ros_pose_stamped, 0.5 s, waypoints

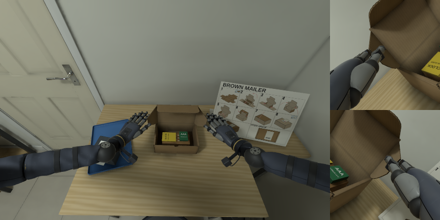R 499 -240 114, 44 19 -88, 81 34 47, 30, tips 55 104 74, 25 144 97, 4 154 102, -18 145 97, -40 123 85. L 514 122 113, 42 -22 -88, -79 39 -47, 30, tips 56 -104 74, 25 -144 97, 4 -153 102, -17 -145 97, -40 -123 85. Base. Head 0 48. Camera 128 0 716, 67 0 -74, 0 -100 0
right_pose: {position: {x: 0.4992, y: -0.2402, z: 0.1138}, orientation: {x: 0.539, y: 0.806, z: 0.205, w: 0.134}}
right_gripper: {position: 0.0299}
right_thumb: {thumb_x: 0.0552, thumb_y: 0.1037, thumb_z: 0.0742}
right_index: {index_x: 0.0248, index_y: 0.1438, index_z: 0.0966}
right_middle: {middle_x: 0.0040, middle_y: 0.1535, middle_z: 0.1021}
right_ring: {ring_x: -0.0180, ring_y: 0.1446, ring_z: 0.0971}
right_little: {little_x: -0.0398, little_y: 0.1227, little_z: 0.0854}
left_pose: {position: {x: 0.5137, y: 0.1220, z: 0.1127}, orientation: {x: -0.510, y: 0.825, z: -0.209, w: 0.126}}
left_gripper: {position: 0.0297}
left_thumb: {thumb_x: 0.0556, thumb_y: -0.1037, thumb_z: 0.0741}
left_index: {index_x: 0.0247, index_y: -0.1437, index_z: 0.0966}
left_middle: {middle_x: 0.0042, middle_y: -0.1532, middle_z: 0.1022}
left_ring: {ring_x: -0.0175, ring_y: -0.1445, ring_z: 0.0972}
left_little: {little_x: -0.0403, little_y: -0.1233, little_z: 0.0850}
base: {forward: 0.0000, left: 0.0000, turn_left: 0.000}
head: {pan: -0.002, tilt: 0.836}

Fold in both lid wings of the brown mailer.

right_pose: {position: {x: 0.4833, y: -0.2002, z: 0.1133}, orientation: {x: 0.535, y: 0.809, z: 0.202, w: 0.134}}
right_gripper: {position: 0.0297}
right_thumb: {thumb_x: 0.0547, thumb_y: 0.1039, thumb_z: 0.0743}
right_index: {index_x: 0.0301, index_y: 0.1430, index_z: 0.0968}
right_ring: {ring_x: -0.0178, ring_y: 0.1437, ring_z: 0.0980}
left_pose: {position: {x: 0.4947, y: 0.0833, z: 0.1131}, orientation: {x: -0.507, y: 0.828, z: -0.206, w: 0.127}}
left_gripper: {position: 0.0296}
left_index: {index_x: 0.0298, index_y: -0.1435, index_z: 0.0967}
left_middle: {middle_x: 0.0043, middle_y: -0.1532, middle_z: 0.1022}
left_little: {little_x: -0.0401, little_y: -0.1241, little_z: 0.0846}
head: {pan: -0.004, tilt: 0.838}
